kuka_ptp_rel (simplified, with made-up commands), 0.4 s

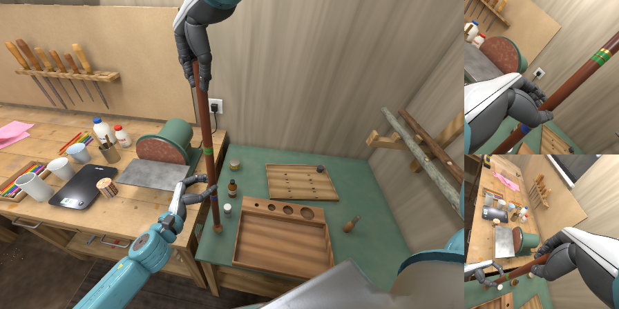R joints 140 34 -107 108 100 -71 60, 432 -102 622, 0 0 -100, 97 22 0, 13, tips 15 31 124, 22 58 125, 4 60 125. L joints 21 18 -57 98 -32 -15 145, 433 -98 315, 14 -99 -9, -99 -14 0, 18, tips 16 -29 124, 23 -61 125, 3 -62 125. Torso joints 498. Base. Head -22 44. Camera 97 -31 760, 67 -27 -69, -38 -93 0

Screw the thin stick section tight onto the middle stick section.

R: PTP_REL {A1 4.78, A2 -17.72, A3 -7.67, A4 -11.22, A5 7.06, A6 -19.79, A7 41.83}
R: GRIP(0.0)
L: PTP_REL {A1 0.14, A2 0.03, A3 -0.12, A4 0.09, A5 0.12, A6 -0.18, A7 -0.02}
L: GRIP(3.0)
L: SET_index({index_x -0.1, index_y 1.4, index_z -1.3})
